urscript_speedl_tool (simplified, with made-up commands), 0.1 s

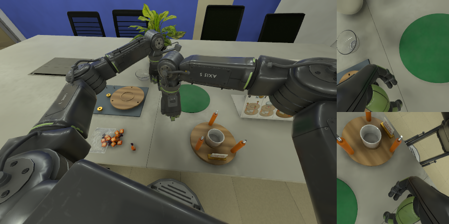R 18 385 339, -10 81 58, 14 59 -80, 34, tips 15 22 125, 24 71 126, 6 72 125, -10 40 66, -22 39 59. L -37 386 485, 10 80 -59, 13 -60 -79, 34, tips 15 -22 125, 23 -72 125, 6 -71 125, -10 -40 66, -22 -39 60. Base. Head 20 50. Camera 509, 0 77 64, 100 0 0

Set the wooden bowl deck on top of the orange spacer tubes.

right: speedl(in_tool([0.010, 0.006, -0.008, 0.00, 0.00, 0.00]), a=5)
right: rq_move(163)
right: set_thumb([0.000, 0.000, 0.000])
right: set_index([0.000, 0.000, 0.000])
right: set_middle([0.000, 0.000, 0.000])
right: set_ring([0.000, 0.000, 0.000])
right: set_little([0.000, 0.000, 0.000])
left: speedl(in_tool([0.012, 0.014, 0.002, 0.00, 0.00, 0.00]), a=5)
left: rq_move(165)
left: set_thumb([0.000, 0.000, 0.000])
left: set_index([0.000, 0.000, 0.000])
left: set_middle([0.000, 0.000, 0.000])
left: set_ring([0.000, 0.000, 0.000])
left: set_little([0.000, 0.000, 0.000])
set_base([0.021, 0.044, 0.09])
set_head([0.00, 0.00])
